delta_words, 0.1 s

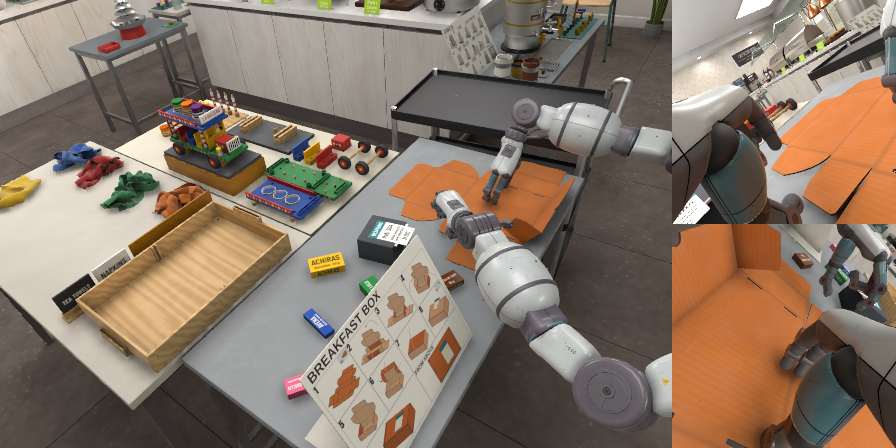R 428 936 1216, -10 99 7, -65 -1 -76, 75, tips 21 10 153, 31 106 154, 6 106 154. L 218 894 1051, -14 86 48, 26 50 -82, 39, tips 22 -17 145, 22 -99 147, 9 -54 93. Base. Camera 959, -7 64 77, 99 11 0

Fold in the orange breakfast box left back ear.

R down 28 near 4 tipnear 1 ccw 1 close 15t505510500i503509500m500499500 L down 26 away 8 tipnear 4 tipright 1t500500500i500499500m500500500 B500500500
